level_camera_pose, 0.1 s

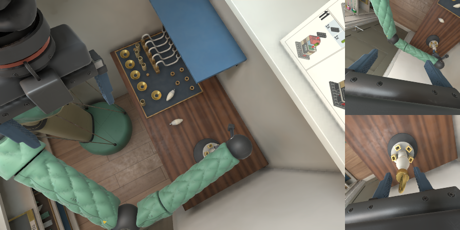R 254 890 52, 0 100 0, 98 0 20, 52. L -145 283 67, -3 96 -29, 77 20 61, 110. Base. Camera 1215, 2 97 24, 100 -2 0
R564723263500600500598500520052 L464571267497596471577520561110 B500500500

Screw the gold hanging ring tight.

R563722263500600500592500540052
